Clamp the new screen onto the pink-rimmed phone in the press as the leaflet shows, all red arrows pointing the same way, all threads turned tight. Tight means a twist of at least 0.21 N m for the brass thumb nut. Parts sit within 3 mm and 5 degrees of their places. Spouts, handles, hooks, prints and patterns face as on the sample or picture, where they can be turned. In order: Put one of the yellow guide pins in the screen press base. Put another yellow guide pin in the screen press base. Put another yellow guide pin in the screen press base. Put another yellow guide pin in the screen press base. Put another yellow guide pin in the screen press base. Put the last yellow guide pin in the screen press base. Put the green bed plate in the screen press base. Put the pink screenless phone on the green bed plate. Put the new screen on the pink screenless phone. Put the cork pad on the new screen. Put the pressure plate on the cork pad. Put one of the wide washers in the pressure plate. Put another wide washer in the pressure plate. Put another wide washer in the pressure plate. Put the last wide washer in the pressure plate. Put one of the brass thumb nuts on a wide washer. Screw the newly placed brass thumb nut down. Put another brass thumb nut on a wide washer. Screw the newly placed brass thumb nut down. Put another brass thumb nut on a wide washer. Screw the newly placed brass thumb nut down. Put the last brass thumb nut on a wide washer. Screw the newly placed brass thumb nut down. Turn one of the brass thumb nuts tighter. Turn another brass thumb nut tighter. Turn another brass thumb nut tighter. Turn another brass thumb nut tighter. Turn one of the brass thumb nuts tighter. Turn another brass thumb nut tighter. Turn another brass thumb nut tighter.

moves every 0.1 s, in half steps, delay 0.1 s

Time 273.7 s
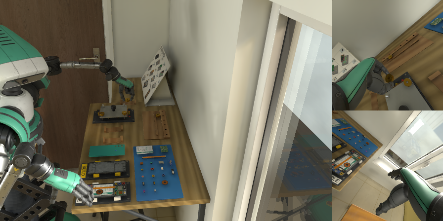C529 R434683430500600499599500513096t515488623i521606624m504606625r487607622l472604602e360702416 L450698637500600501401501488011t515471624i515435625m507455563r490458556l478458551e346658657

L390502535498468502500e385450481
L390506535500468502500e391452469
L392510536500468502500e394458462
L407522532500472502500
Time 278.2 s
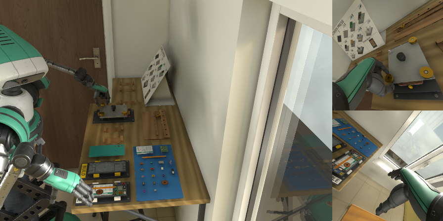C529 R433683430500600499599500513096t515488623i521606624m504606625r487607622l472604602e360701416 L415713650500600500412500453021t515478624i515428625m507457569r490460560l478460554e310641647

Lm499499504r500500502l501501504
L500500502r500500502
L507500514r500500502
L517502529m500500501r500500502l500500501
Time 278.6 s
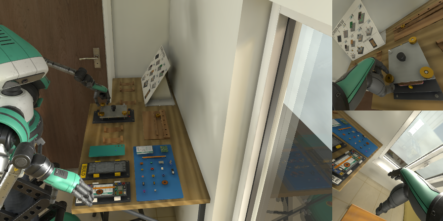C529 R433683430500600499599500513096t515488623i521606624m504606625r487607622l472604602e360701416 L415713650500600500412500453022t515478624i515427625m506457574r490460564l479461559e310641647

L522502537r500500502
L528500537
L537498524t501494499
L542498506t502493499
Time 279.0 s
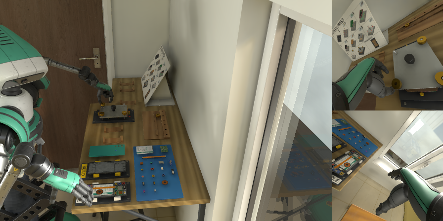C529 R433683430500600499599500513096t515488623i521606624m504606625r487607622l472604602e360701416 L419713657500600500412499453027t513484625i515427625m506457574r490460566l479461559e314643649

L535500483t503493499
L519500467t503497500
L498500458
L480500459t503502501
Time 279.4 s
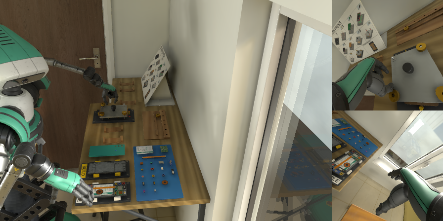C529 R434683430500600499599500513096t515488623i521606624m504606625r487607622l472604602e360701416 L425713654500600500412500453016t514474623i515427625m506457574r490460566l479461559e320646652

L465502475t502505501
L456502492t500508502e461490482
L461502516t497510501e465490483
L477502533t495509501
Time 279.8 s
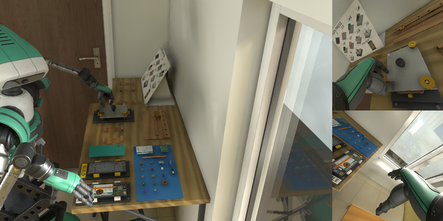C529 R434683430500600499599500513096t515488623i521606624m504606625r487607622l472604602e360701416 L419713649500600500412500453018t521475624i515427625m506457574r490460566l479461559e315644650

L498502546t491506500
L518500545t490500500
L535500529t492494499
L542500510t497490499
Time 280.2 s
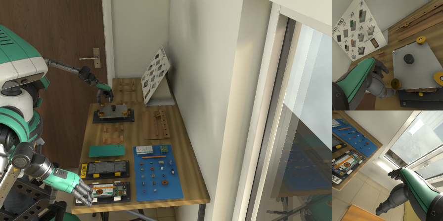C529 R433683430500600499599500513096t515488623i521606624m504606625r487607622l472604602e360701416 L419713657500600500412499453031t512488625i515427625m506457574r490460566l479461559e314643649

L533500485t500492499
L519498469t503493500
L498498460t505497500
L480500459t507500501
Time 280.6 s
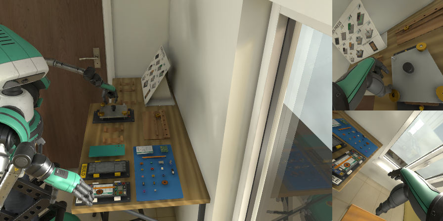C529 R434683430500600499599500513096t515488623i521606624m504606625r487607622l472604602e360701416 L425713654500600500412500453017t509474623i515427625m506457574r490460566l479461559e320646652

L463502472t507505501
L456504488t504511502
L459504514t500514502
L473502535t496513502
